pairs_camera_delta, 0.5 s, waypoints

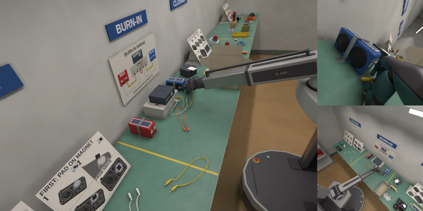R 236 -123 1449, 5 57 82, 5 -82 57, 5, tips 17 30 104, 18 65 105, 6 36 87, -9 31 78, -18 32 70. Base. Camera 785, -15 -80 -58

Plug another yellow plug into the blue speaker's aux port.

position x=-3 y=+3 z=+0 rotation rx=-2.4 ry=+1.7 rz=+0.9 grip=-2 thumb thumb_x=+0 thumb_y=+2 thumb_z=+0 index index_x=+0 index_y=-1 index_z=+0 middle middle_x=+1 middle_y=+0 middle_z=+0 ring ring_x=+0 ring_y=+0 ring_z=+0 little little_x=+0 little_y=+0 little_z=+0 | base forward=+0 left=-1 turn_left=+0.0
